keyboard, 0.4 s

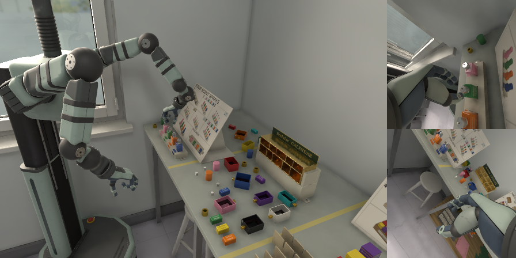R -231 609 703, 0 100 -1, 82 1 57, 48, tips 13 9 105, 20 69 105, 6 70 105, -8 33 55. L -108 588 1221, 0 100 0, 92 0 -40, 28, tips 12 -19 104, 20 -60 106, 5 -59 105, -8 -34 55. Base. Camera 708, 1 46 89, 100 -2 0

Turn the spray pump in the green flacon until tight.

L> a3 f13 s1
